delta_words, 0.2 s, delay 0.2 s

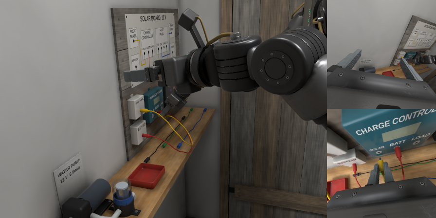R -23 402 1159, -61 76 22, 37 3 93, 14. L -29 106 580, -69 15 71, 72 1 70, 110. Base. Camera 553, -2 31 95, 100 6 0

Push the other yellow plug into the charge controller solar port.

R left 6 down 6 away 1 ccw 1 close 13 L right 1 near 1 tipaway 0 B500500500
